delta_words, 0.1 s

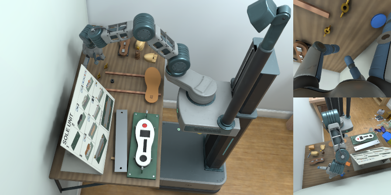R -202 1278 1187, 1 94 34, -89 -15 43, 25, tips 0 -22 158, 124 0 138, 0 22 158, -124 0 138. Base. Camera 1357, 5 81 58, 100 -7 0

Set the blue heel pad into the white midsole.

R left 6 down 17 away 19 tipaway 0 open 1t500499500i500500500m500500500r501500501
